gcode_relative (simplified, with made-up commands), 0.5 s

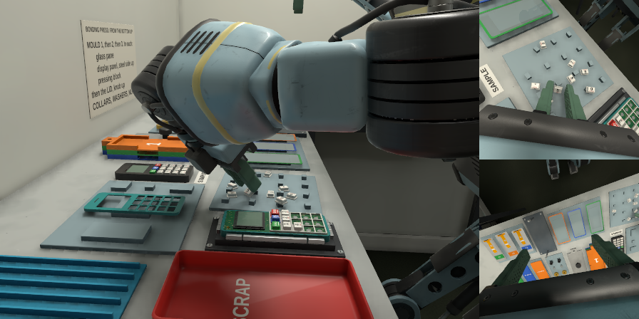R 409 -139 321, 0 0 -100, 0 100 0, 110. L 469 223 34, -43 -48 -77, -75 67 0, 21. Base. Camera 399 785 250, 14 -94 -31, -99 -15 2

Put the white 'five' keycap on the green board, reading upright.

T2 G91 G1 X-0.7 Y-0.3 Z-9.4
